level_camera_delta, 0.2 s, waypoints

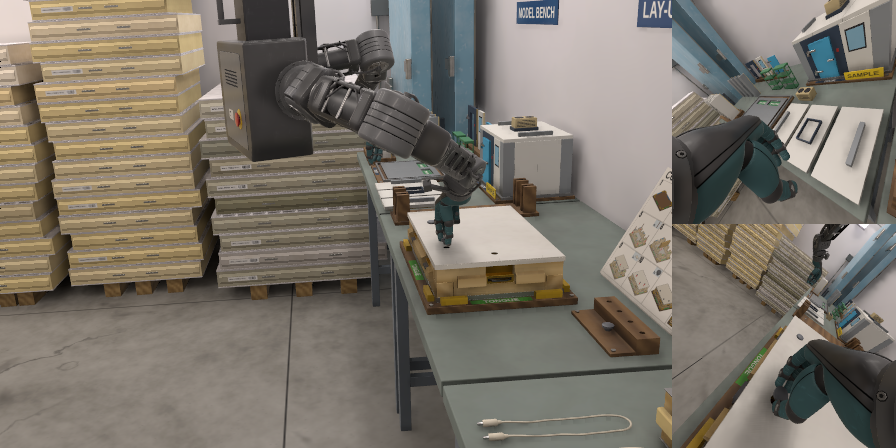R 235 522 1523, 0 100 0, -8 0 100, 18, tips 15 30 124, 24 62 125, 7 63 126, -10 42 60. L 106 482 2292, 1 100 0, -51 1 -86, 30, tips 15 -24 124, 21 -69 125, 4 -69 125, -13 -69 122. Base. Camera 657, -2 30 95, 100 6 0

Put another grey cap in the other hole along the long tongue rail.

R500499497500500500485t501506498i499496499m500497499r500499500 L500500500t500500500i500499500m500500500r500500500
